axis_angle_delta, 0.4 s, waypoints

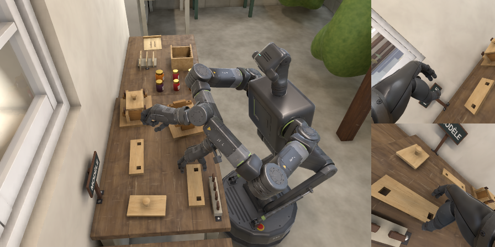R 482 98 44, 0 -1 -100, 96 -29 0, 82, tips 15 -2 125, 24 95 126, 7 95 125, -10 40 66, -22 39 60. L 630 41 309, 48 -25 -84, -62 57 -53, 34, tips 15 -22 125, 23 -71 125, 6 -71 126, -10 -40 66, -21 -39 60. Base. Camera 744 803 1035, -22 -69 -69, -95 32 -1

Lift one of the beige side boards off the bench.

right position: 0.0 0.7 -0.1; rotation: 0.19 -0.10 0.98 1.3; gripper: 8.2; thumb: 0.0 0.0 0.0; index: 0.0 -0.1 0.0; middle: 0.0 0.0 0.1; ring: 0.0 0.0 0.0; little: 0.1 0.0 0.0
left position: 0.0 -0.1 0.2; rotation: -0.25 -0.88 -0.41 0.1; thumb: 0.0 0.0 0.0; index: 0.0 0.0 0.0; middle: 0.0 0.0 0.0; ring: 0.0 0.0 0.0; little: 0.0 0.0 0.0
